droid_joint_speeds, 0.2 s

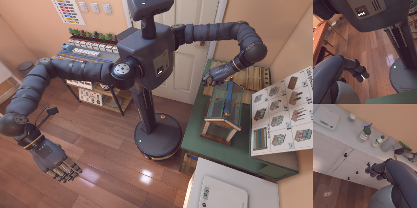R joints 75 145 -74 105 127 -65 -42, 160 -620 358, 0 0 -100, 100 0 0, 96, tips 15 -12 123, 21 106 124, 4 106 125, -13 107 122, -28 104 102. L joints 97 28 -81 93 136 -96 -73, 404 54 372, -5 4 -100, 83 56 -2, 51, tips 15 -14 124, 23 -79 126, 6 -80 126, -10 -40 66, -22 -39 60. Torso joints 776. Base. Camera 560 -512 913, -44 43 -79, 77 64 -8

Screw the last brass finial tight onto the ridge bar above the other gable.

done
